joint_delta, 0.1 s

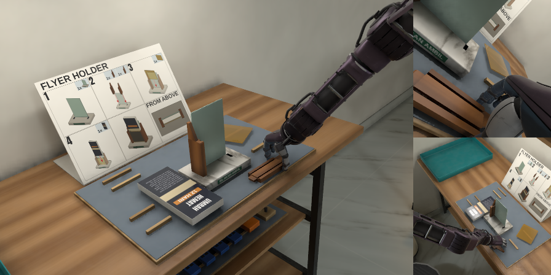R joints 31 60 -82 66 5 -34 106, 410 -488 25, 0 -12 -99, 80 -60 7, 55, tips 12 5 105, 19 64 107, 3 81 105, -11 82 102, -24 83 89. Torso joints 866. Base. Camera 204 427 634, 35 -80 -49, -93 -36 -8

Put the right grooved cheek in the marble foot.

R500500500500500500500494t500501500i499487498m500500500r500500500l500500500 B500500500
